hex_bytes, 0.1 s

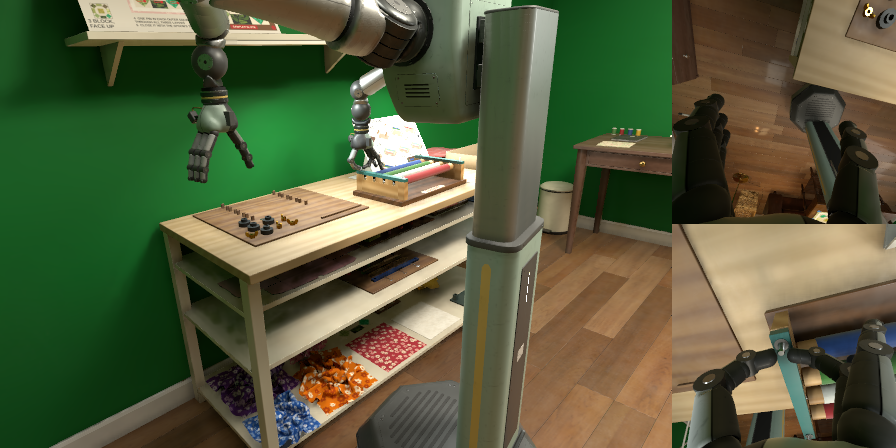R 88 394 1729, -1 100 -1, 84 2 55, 10, tips 0 -16 129, 23 90 139, 0 11 130, -23 83 142. L -272 210 999, 0 100 0, 63 0 78, 126, tips 0 76 145, 23 -74 147, 0 -74 147, -23 -74 147. Base. Camera 503, -2 34 94, 100 5 0

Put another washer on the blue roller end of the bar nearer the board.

7FE8017E7800800800D7E8007DD80180082F7D48008327FF80084F7CC800800800800800800000800800800800800800800800800800800800800800800
